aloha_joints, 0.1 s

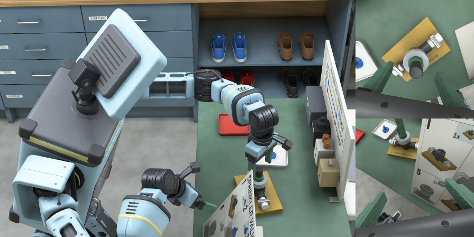R joints 103 51 -70 133 -103 69 32, 426 -98 212, 41 51 -76, 78 -63 0, 110. L joints 105 20 -74 71 82 -103 -159, 580 126 141, -1 0 -100, -49 -87 1, 78. Torso joints 465. Base. Camera 699 -1218 1501, -21 73 -65, 97 23 -5
[1.825, 0.346, -1.292, 1.241, 1.426, -1.790, -2.781, 0.71, 1.801, 0.895, -1.217, 2.323, -1.790, 1.207, 0.563, 1.00, 0.465, 0.000, 0.000, 0.000]

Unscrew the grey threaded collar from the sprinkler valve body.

[1.788, 0.357, -1.328, 1.264, 1.414, -1.733, -2.769, 0.71, 1.801, 0.895, -1.217, 2.323, -1.790, 1.207, 0.563, 1.00, 0.465, 0.000, 0.000, 0.000]
